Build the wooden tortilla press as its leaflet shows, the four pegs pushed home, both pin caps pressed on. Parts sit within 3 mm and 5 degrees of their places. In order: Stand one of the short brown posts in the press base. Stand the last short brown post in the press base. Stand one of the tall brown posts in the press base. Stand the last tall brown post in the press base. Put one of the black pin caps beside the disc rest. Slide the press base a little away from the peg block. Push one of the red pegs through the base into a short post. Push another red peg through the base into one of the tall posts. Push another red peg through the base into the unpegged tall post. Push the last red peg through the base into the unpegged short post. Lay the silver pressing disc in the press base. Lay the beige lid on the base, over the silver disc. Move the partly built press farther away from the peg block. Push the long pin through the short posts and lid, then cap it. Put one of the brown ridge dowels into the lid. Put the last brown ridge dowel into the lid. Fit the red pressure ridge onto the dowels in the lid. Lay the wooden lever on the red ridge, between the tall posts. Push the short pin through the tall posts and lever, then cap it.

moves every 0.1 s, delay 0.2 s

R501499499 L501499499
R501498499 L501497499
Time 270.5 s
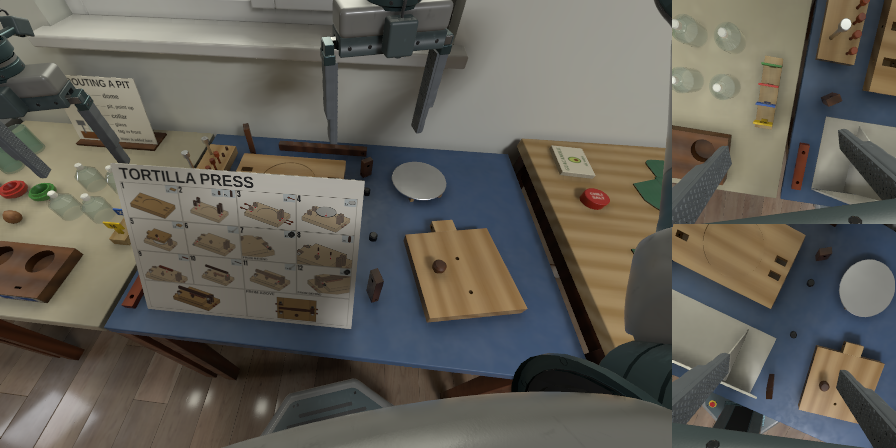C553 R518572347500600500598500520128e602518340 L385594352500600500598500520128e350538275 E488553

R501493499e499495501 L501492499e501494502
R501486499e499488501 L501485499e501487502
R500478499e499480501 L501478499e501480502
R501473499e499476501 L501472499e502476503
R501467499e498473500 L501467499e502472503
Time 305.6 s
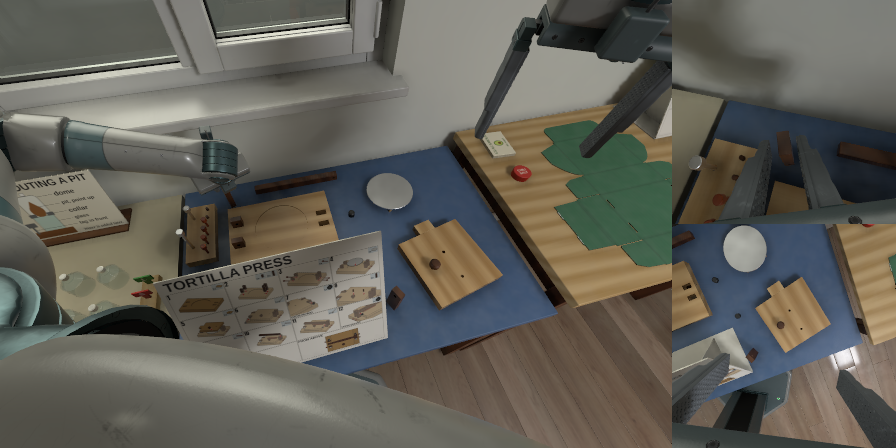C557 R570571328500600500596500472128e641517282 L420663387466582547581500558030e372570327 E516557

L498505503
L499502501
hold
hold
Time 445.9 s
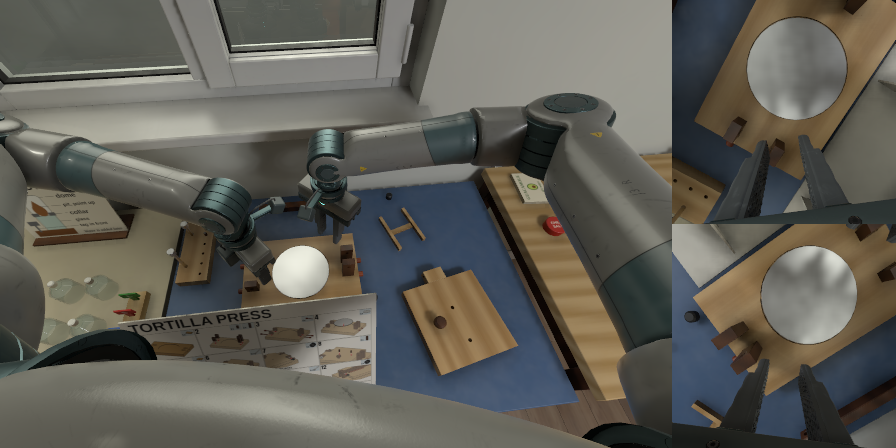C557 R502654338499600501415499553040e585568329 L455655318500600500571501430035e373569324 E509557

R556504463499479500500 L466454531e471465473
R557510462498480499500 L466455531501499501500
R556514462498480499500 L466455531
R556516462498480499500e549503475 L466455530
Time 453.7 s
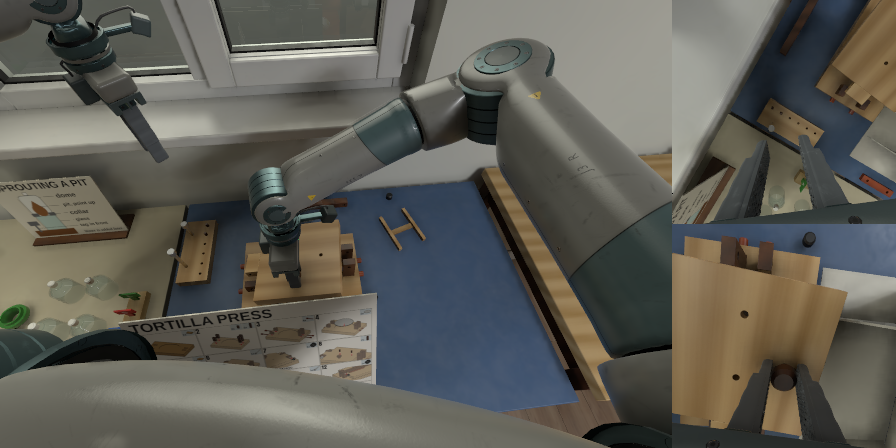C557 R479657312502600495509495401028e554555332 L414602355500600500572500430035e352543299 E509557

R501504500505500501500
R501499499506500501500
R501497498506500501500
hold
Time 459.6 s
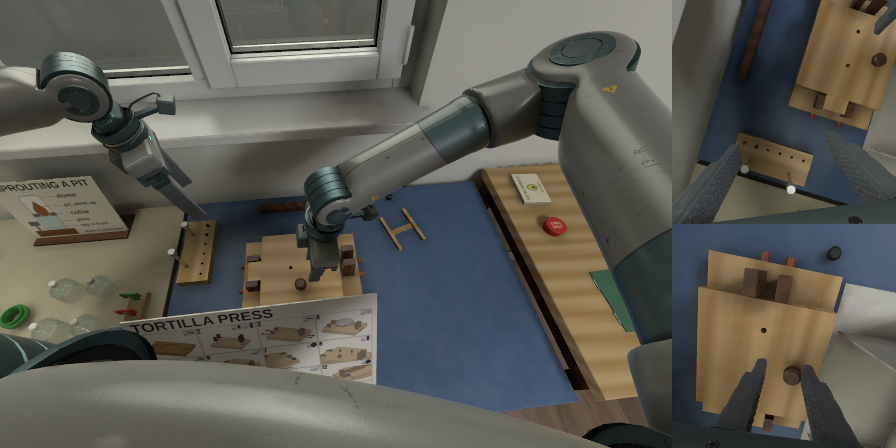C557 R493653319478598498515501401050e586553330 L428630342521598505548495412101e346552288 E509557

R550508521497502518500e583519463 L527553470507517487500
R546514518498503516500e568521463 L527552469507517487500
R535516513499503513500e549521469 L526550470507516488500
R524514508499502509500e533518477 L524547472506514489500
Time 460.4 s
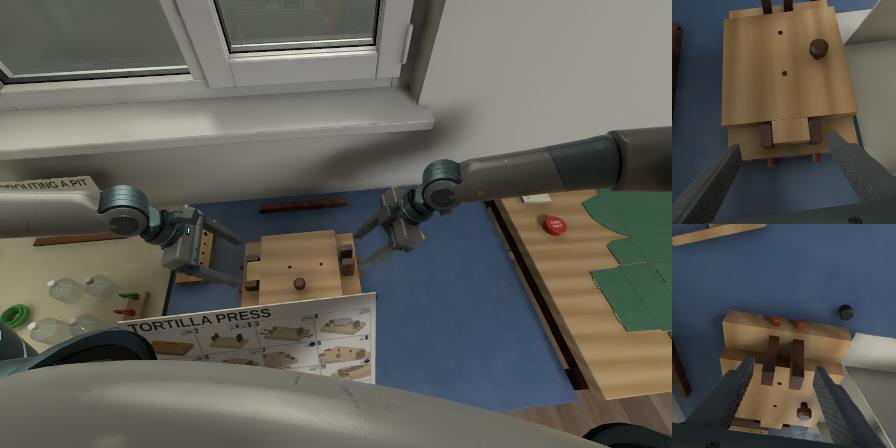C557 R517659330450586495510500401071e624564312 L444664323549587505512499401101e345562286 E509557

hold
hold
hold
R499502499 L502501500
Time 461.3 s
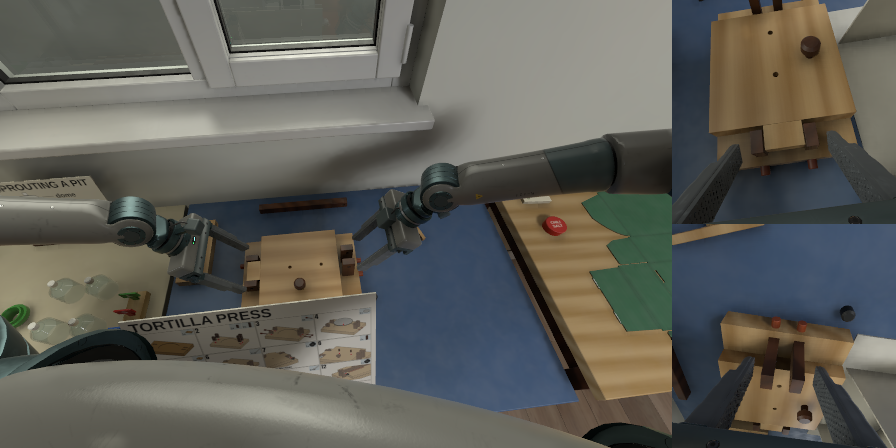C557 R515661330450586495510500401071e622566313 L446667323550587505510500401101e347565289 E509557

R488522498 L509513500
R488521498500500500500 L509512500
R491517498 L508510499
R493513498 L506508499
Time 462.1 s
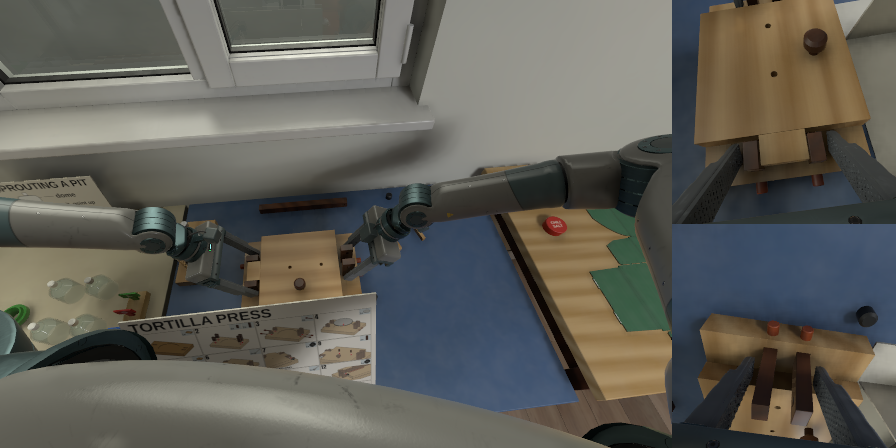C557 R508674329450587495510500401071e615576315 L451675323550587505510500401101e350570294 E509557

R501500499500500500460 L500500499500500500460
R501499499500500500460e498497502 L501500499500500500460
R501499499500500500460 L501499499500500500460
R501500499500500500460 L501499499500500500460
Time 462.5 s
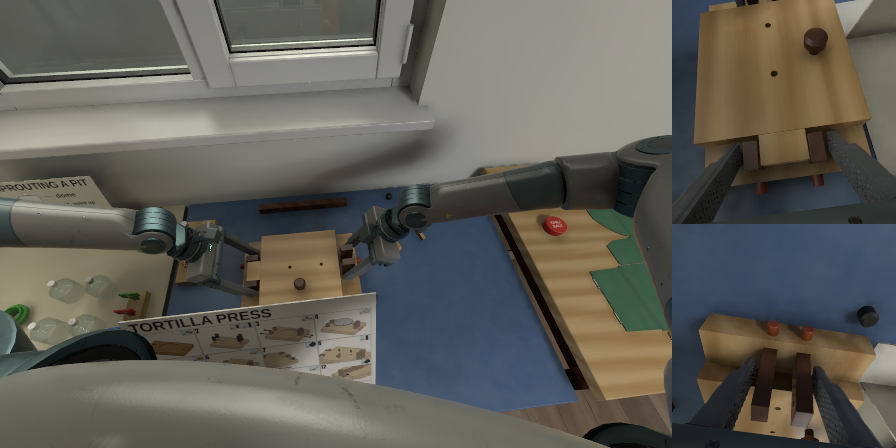C557 R508674329450587495510500401051e615576316 L451675323550587505510500401084e350570295 E509557

R501500499500500500460 L501499499500500500460
R501500499500500500460 L501499499500500500460
hold
hold
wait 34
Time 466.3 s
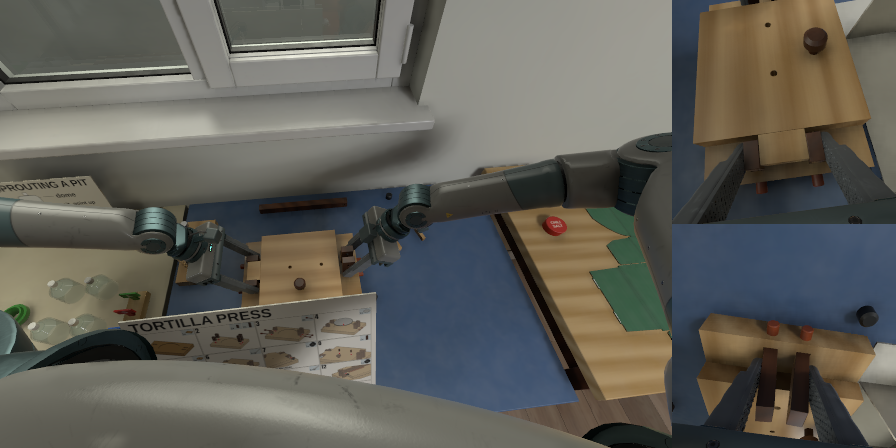C557 R508674329450586494510499401051e615575316 L451675323550587505510500401083e351570295 E509557

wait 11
R501496499 L501495499
R501491499 L501490499
R502483499 L502482499
R505475500 L505475499
R512474500 L512475499
R519480500 L520480499
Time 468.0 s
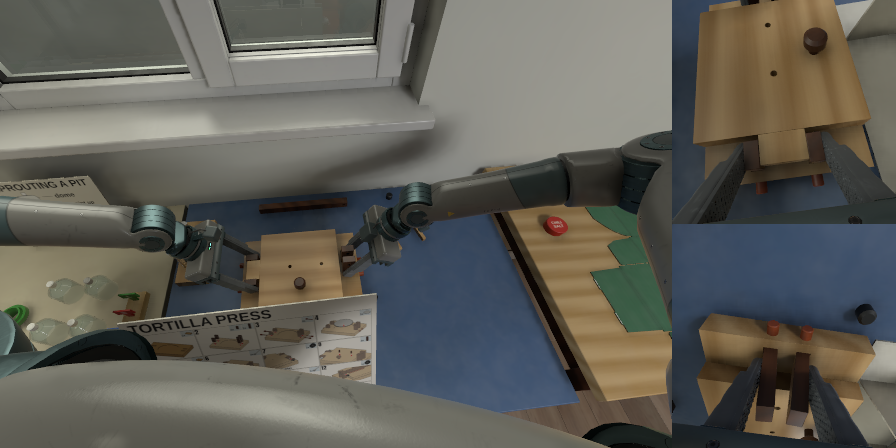C558 R509670328450587494510499401051e616573315 L451671322549587505510500401083e350568293 E509557

R527487501 L527487501
R532492503e523488487 L533492503e517509526
R535495502 L535495502e520510529
R535496502 L536496502
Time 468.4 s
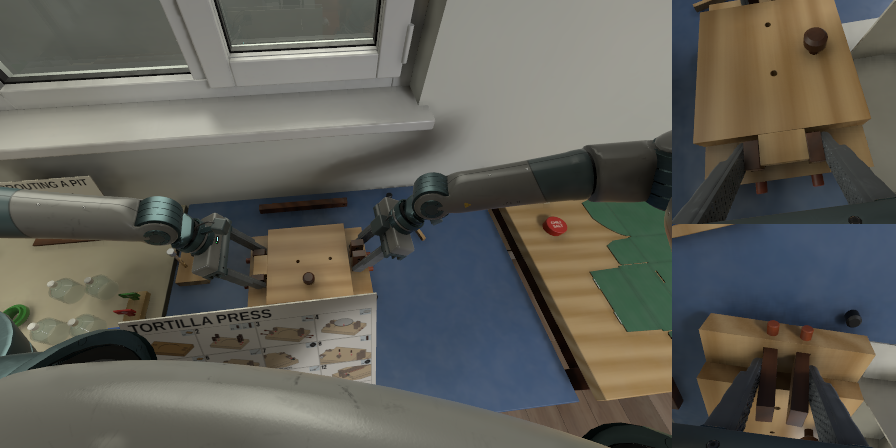C558 R517666330450587494510499401051e623569312 L460667324549587505511500401083e353571299 E509557

R535496501 L536495501
R535496502 L536495501
R535496502 L536495502
R535496502 L536495502
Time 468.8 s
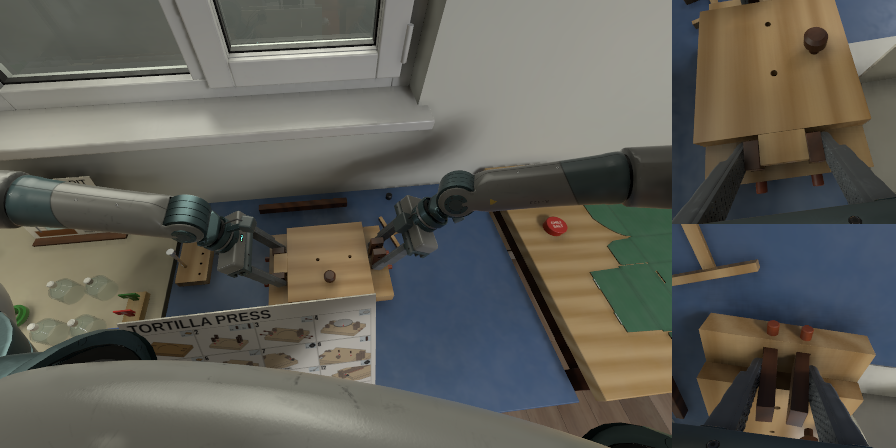C558 R529666331450587494511499401051e631567305 L472667325549587505511500401083e361576309 E509557

R535496502 L535495502
R535496502e519497481 L535495502
R535496502e518497481 L536496501
R535496502e518495481 L536496502
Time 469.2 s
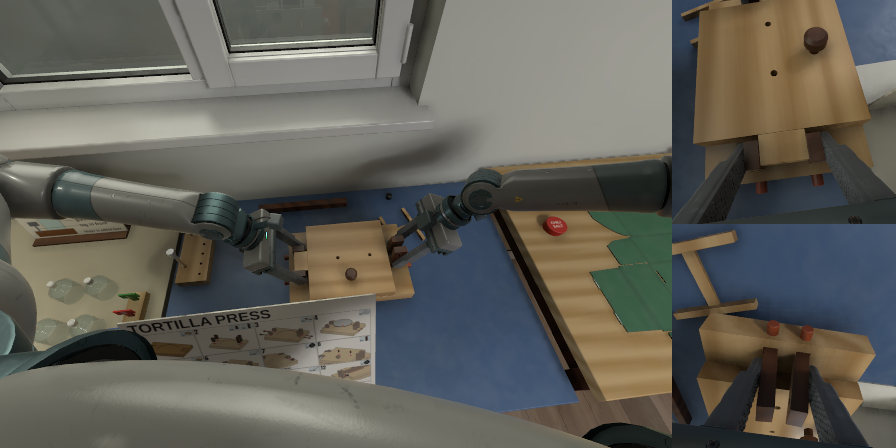C558 R542666332450587494511499401051e639566298 L484667326549587505511500401083e371582317 E509557

R535496502 L535496501
R534496503 L535495502
R534496503 L535495502
R534496502 L535495502
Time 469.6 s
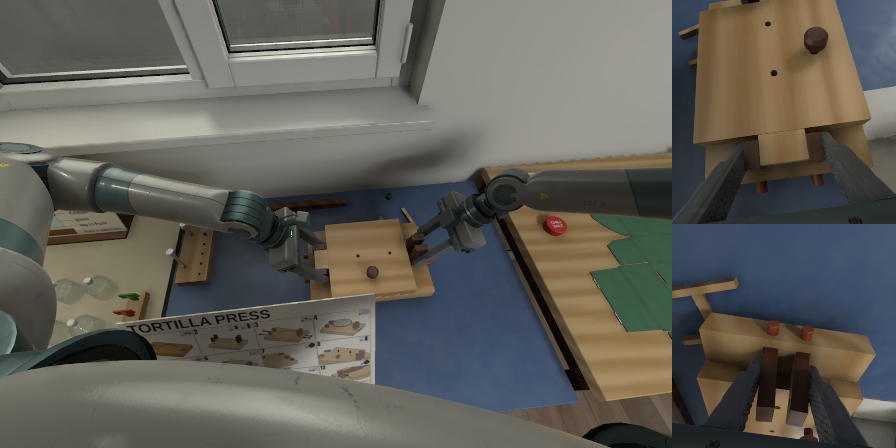C558 R554666333450587494511499401051e645565291 L497667327549587505511500401083e382587325 E509557

R534496502 L535495502e532506518
R534496502 L535495501e532505517
R534496502 L534495501
R533496501 L534495500
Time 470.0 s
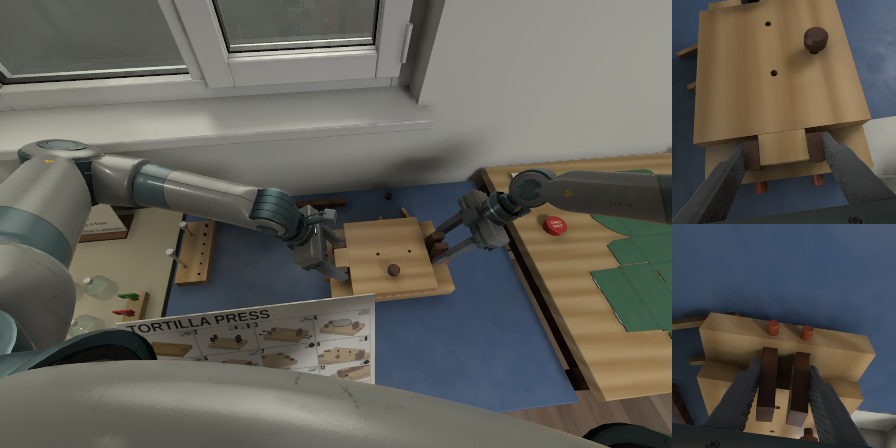C558 R566666334450587494511499401051e650565284 L509667328548587505511500401083e393590331 E509557

R532496497 L533495497
R531496493 L531495492
R529496486 L529495486
R527495481 L528495481
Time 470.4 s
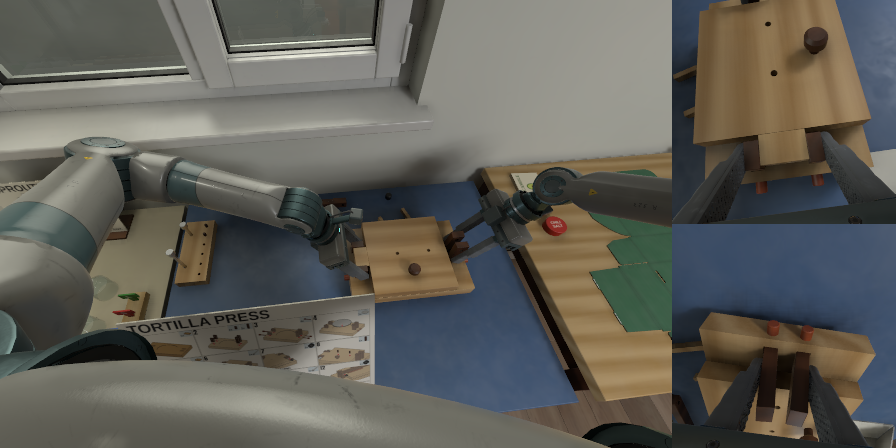C558 R578667334450587494511499401051e654565277 L521667328548587505511500401083e405594335 E509557

R526495478e513495475 L526495477
R526496477e512494476 L526495476
R526496477 L526495476
R526496477 L526495477
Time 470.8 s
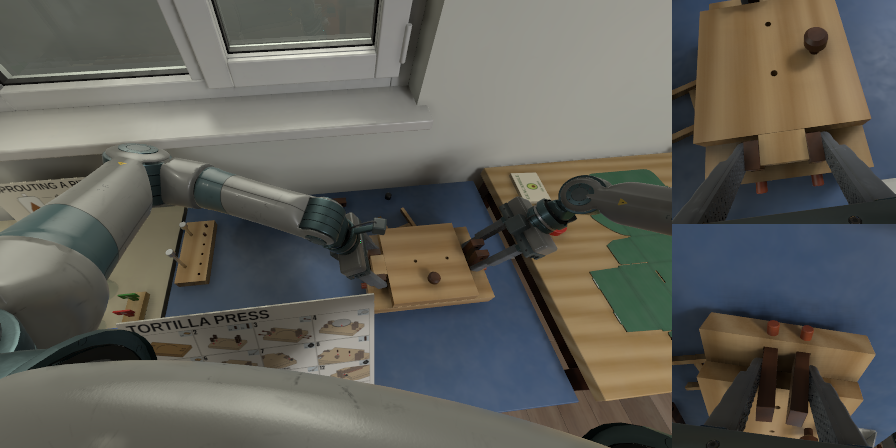C558 R588666327450587494511500401051e659563268 L531667321548587506511500401083e416599337 E509557

R525496477 L526495477e530509501
R524497477 L524497477e529509500
R521502480 L521502480
R516507484 L516507484
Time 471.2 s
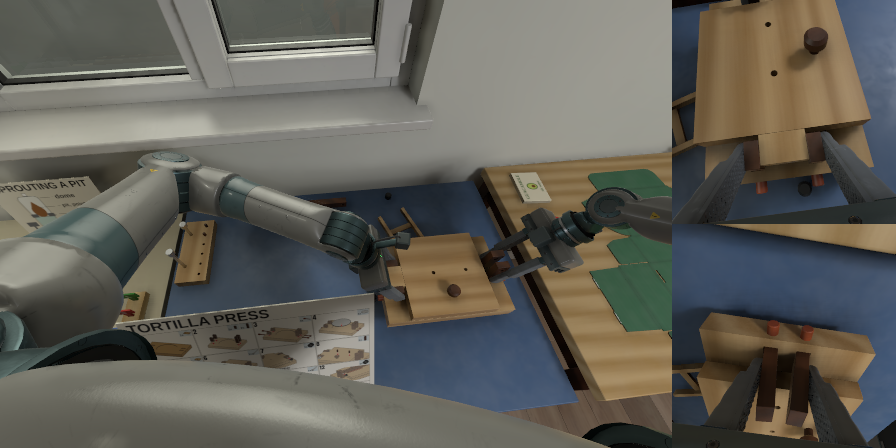C558 R598667320450587494511500401051e662562258 L540667314548587505511500401083e427604337 E509557

R509512490 L509512490
R503514495 L504514494
R500512497 L500511497
R498508499 L499507498
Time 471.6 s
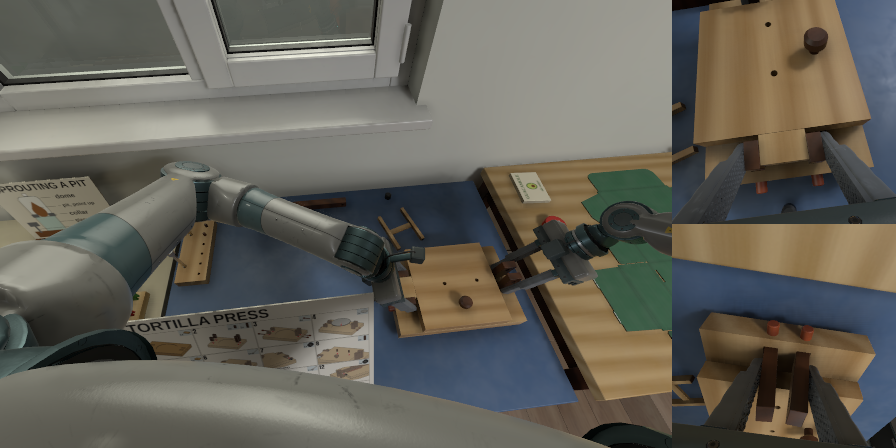C557 R602672316450587494510500401051e663564255 L545672310549587505511500401083e432609335 E509557

R499503499 L499502498
R499502499 L499501498
hold
hold
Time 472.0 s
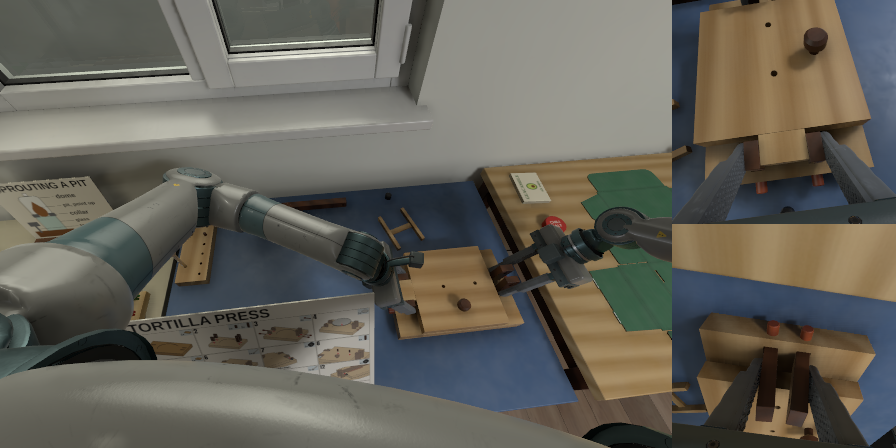C557 R603674316450586494510500401051e663565256 L546675310549587505510500401083e432610334 E509557

hold
hold
hold
hold
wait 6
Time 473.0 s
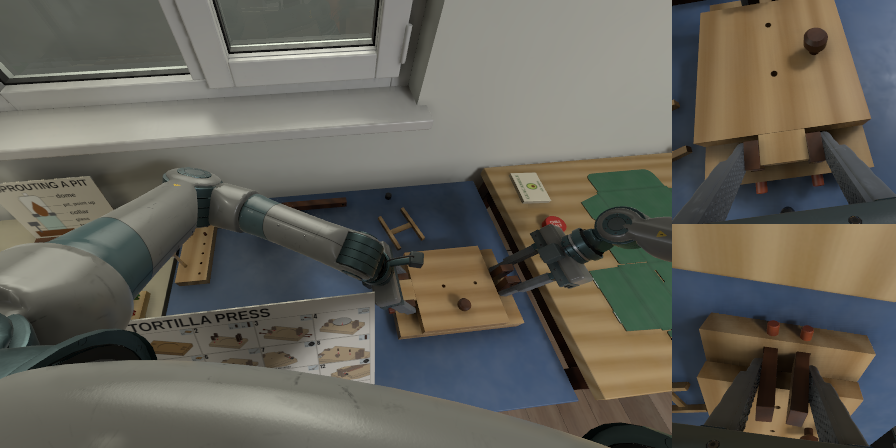C557 R603674316450586494510500401051e663565256 L546675310549587505511500401083e433610334 E509557

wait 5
R499500499 L500500499500500500500
R500499499500500500520 L501499499500500500518
hold
hold
hold
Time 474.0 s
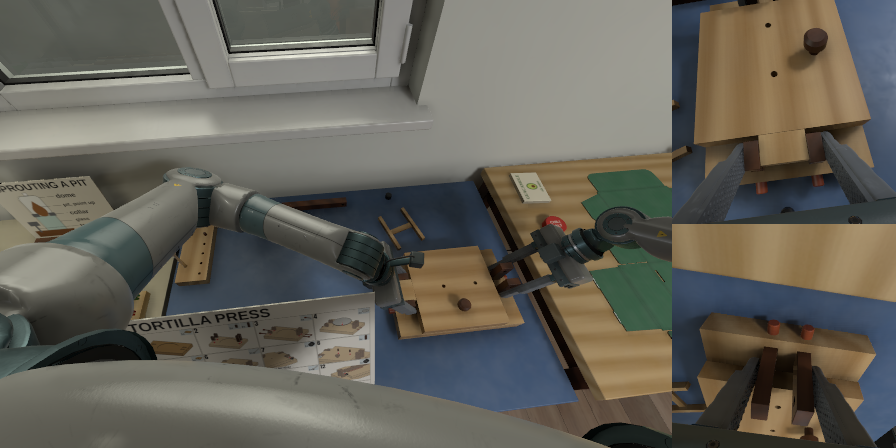C557 R603673316450586494510500401071e663565256 L547674310550587505510500401101e433610334 E509557

hold
hold
hold
hold
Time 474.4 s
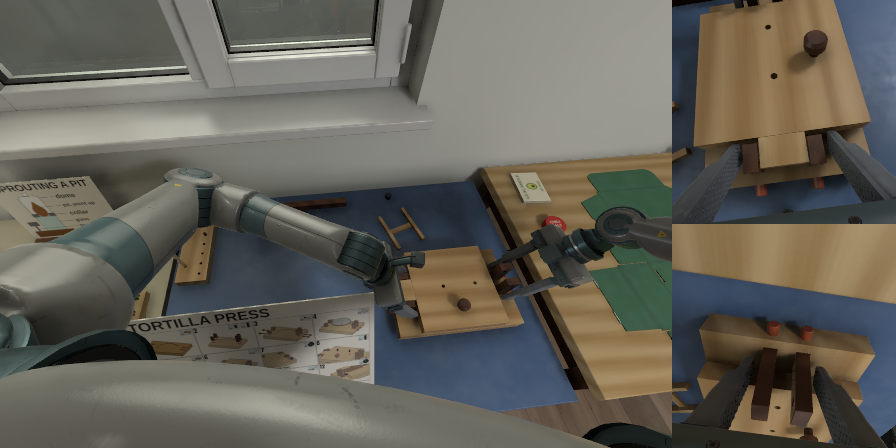C557 R603674316450586494510500401071e663565256 L546674310549587505510500401101e433610334 E509557

L499499500
hold
hold
R498499499
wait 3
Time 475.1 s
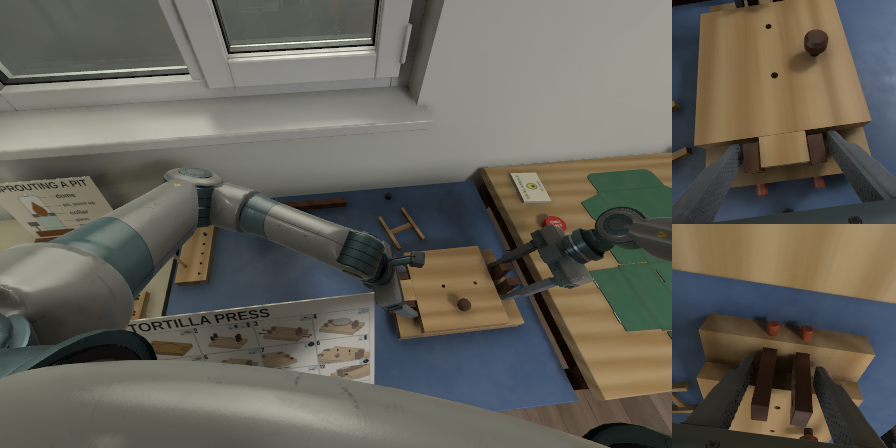C557 R603674316450586494510499401071e663565256 L546674310549587505511500401101e433610334 E509557

R501494500 L496494499
R504488500 L492488498
R510478501 L487478500
R515470501 L484469503
R517462500500499499500 L485460512500500499500e484471515
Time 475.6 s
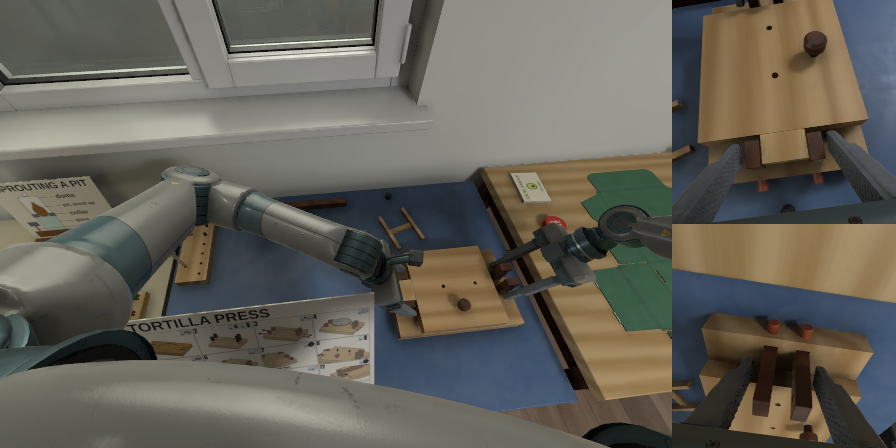C557 R605671316450586494510499401071e664564254 L544671310549587505511500401101e431608335 E509557

R517457498500499497500 L489454521500499497500e483465517
R515452495500499494500 L493449529500498496500
R512447491500499491500e506475480 L496445534501498496460
R507442488500499488500e505476480 L498442536501497496460
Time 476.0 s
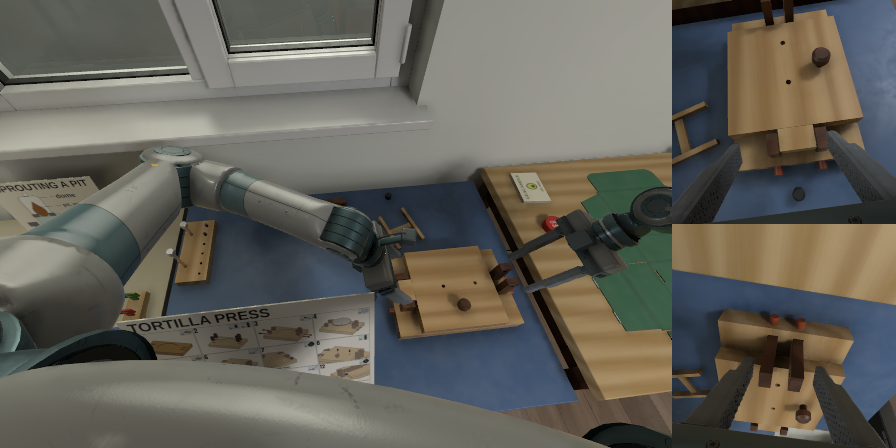C557 R611656316453588494511499401071e666558247 L540656317552585506512500401101e425598340 E509557

R504440485501499486500e505479480 L499441536501497497460
R502439484501499484500e502483482 L499442535501497497466
R501439483502500484500e501485486 L498441536502497497500
R499439483502500483500e501484490 L498442536502497496500
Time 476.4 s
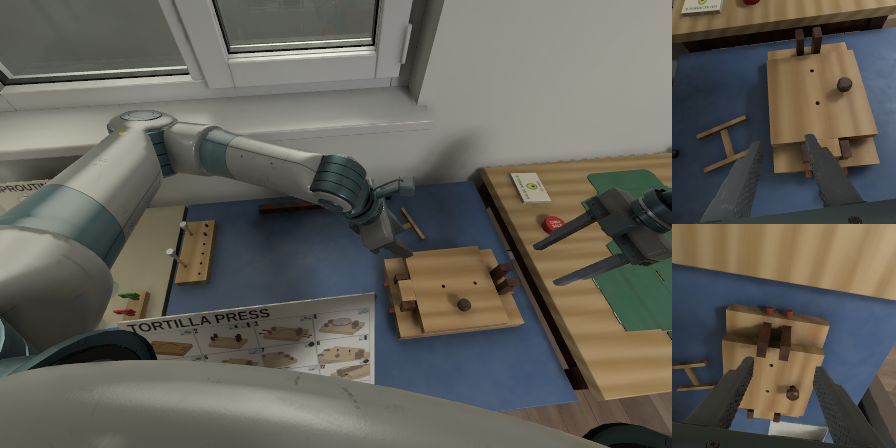C557 R613636311467594495512499401071e668550239 L540635330555583509515501401028e421583346 E509557

R498439482502500483500 L497441536501497496500
R497441483502500484500 L497442536501497496500
R496446484501501485500 L497442536501497496500
R496457487501501488500 L497444535502497496500
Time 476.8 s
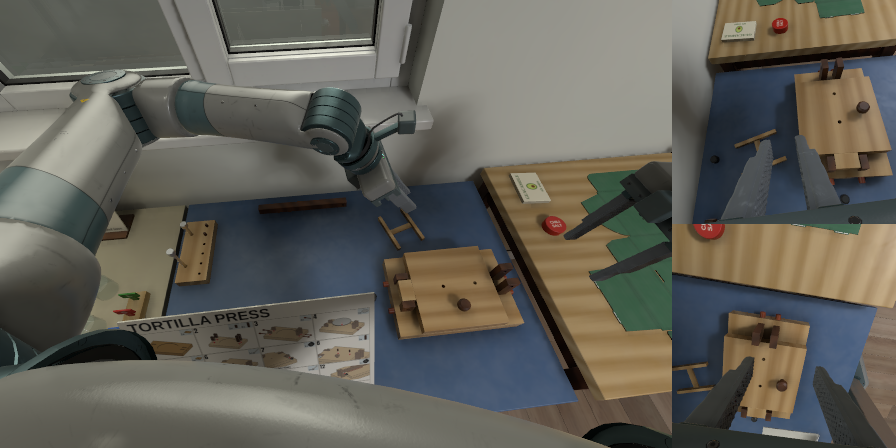C557 R613614306487599499511500401071e668545235 L539615343558580512519501402028e416569348 E509557

R496469490500500491500 L497447532501497497500
R497483494 L497458525501497498500
L498469518501498498500
L499483509
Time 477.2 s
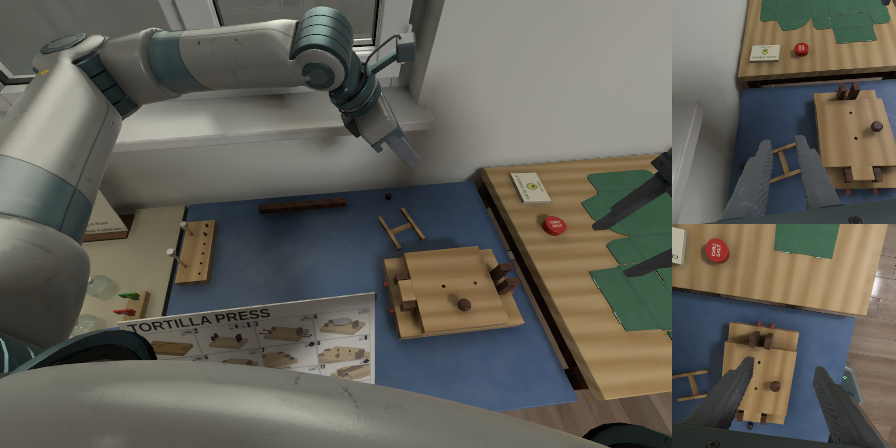C557 R613602302500600500511500401071e668541237 L539596355560578515522502403028e414558349 E509557

R499499499500500500500
hold
hold
hold
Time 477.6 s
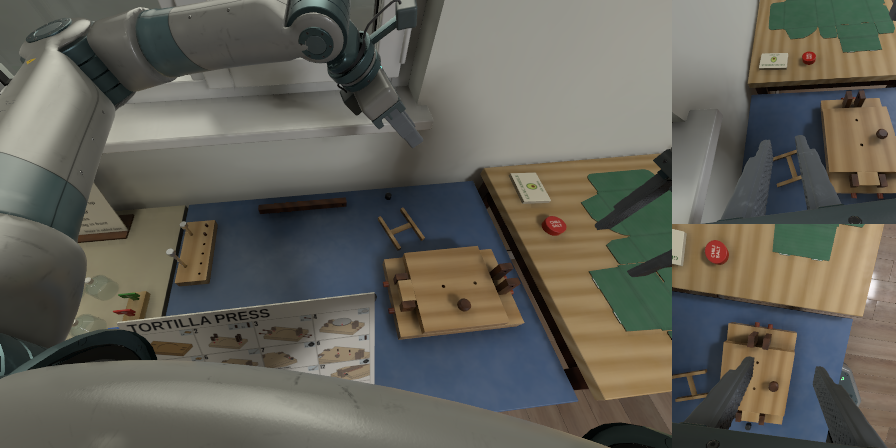C557 R613602302500600500511500401071e667541237 L538592357561577516523502403028e414556349 E509557

hold
L498499499
L497500499
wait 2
L498499499
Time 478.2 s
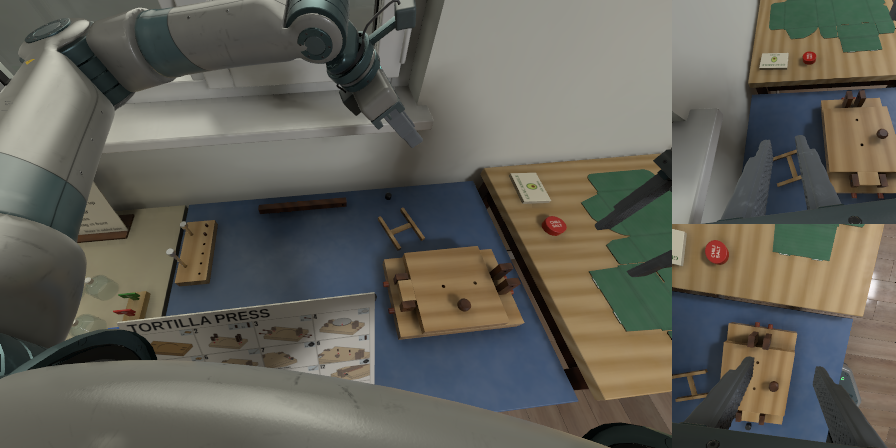C557 R613602302500600500511500401071e667541237 L538592357561577517523502403028e413556349 E509557

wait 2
B499499502
B498498508
R498498499 B496496518
R498498499 B493494527
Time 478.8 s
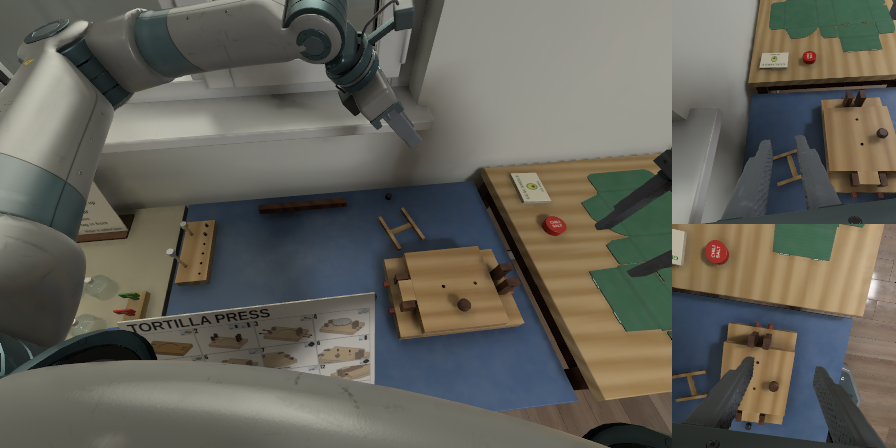C557 R613602302500600500511500401071e667541238 L538592357561577516523502403028e413556348 E509557

B491491536
B489489545
B487487553
B486486560
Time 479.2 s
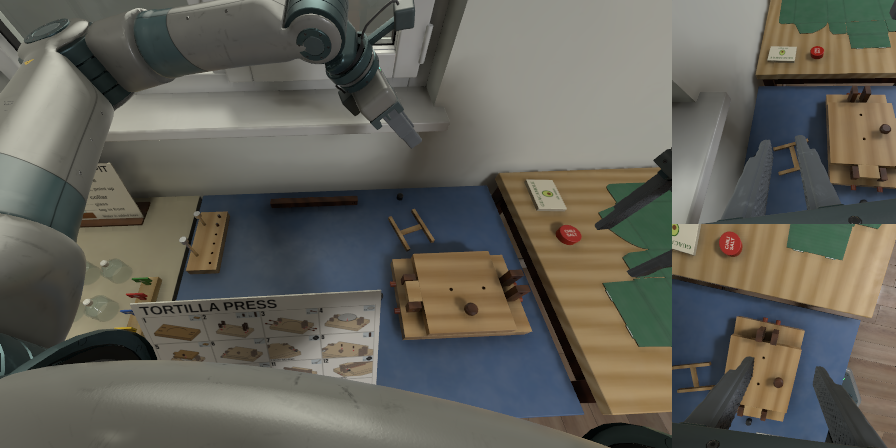C557 R613601302500600500511500401071e668541240 L538592357561577516523502403028e411556346 E509557

B485484567
B483482572
B482481576
B482481579
